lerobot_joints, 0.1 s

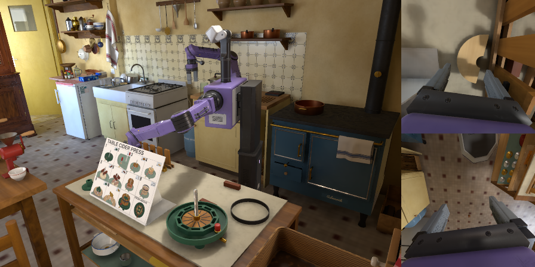R joints 152 54 64 115 -5 -124 100, 371 -207 422, 0 0 -100, 0 100 0, 94. L joints 81 94 77 105 -73 -73 -172, 411 493 52, 11 -5 -99, -40 -92 0, 78. Torso joints 745. Base. Camera -519 1656 794, 39 -85 -35, -92 -40 -4
{"right_j1.pos": 152.1, "right_j2.pos": 54.3, "right_j3.pos": 63.8, "right_j4.pos": 115.1, "right_j5.pos": -5.0, "right_j6.pos": -124.5, "right_j7.pos": 99.8, "right_grip.pos": 100, "left_j1.pos": 80.9, "left_j2.pos": 94.0, "left_j3.pos": 77.4, "left_j4.pos": 104.6, "left_j5.pos": -73.0, "left_j6.pos": -73.1, "left_j7.pos": -172.3, "left_grip.pos": 83, "t1.pos": 744.6, "forward.pos": 0.0, "left.pos": 0.0, "turn_left.pos": 0.0}

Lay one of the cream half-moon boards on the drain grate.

{"right_j1.pos": 152.2, "right_j2.pos": 54.1, "right_j3.pos": 63.9, "right_j4.pos": 114.7, "right_j5.pos": -4.5, "right_j6.pos": -124.9, "right_j7.pos": 99.9, "right_grip.pos": 100, "left_j1.pos": 102.0, "left_j2.pos": 93.8, "left_j3.pos": 55.5, "left_j4.pos": 103.6, "left_j5.pos": -74.6, "left_j6.pos": -72.3, "left_j7.pos": -172.9, "left_grip.pos": 83, "t1.pos": 742.1, "forward.pos": 0.0, "left.pos": 0.0, "turn_left.pos": 0.0}
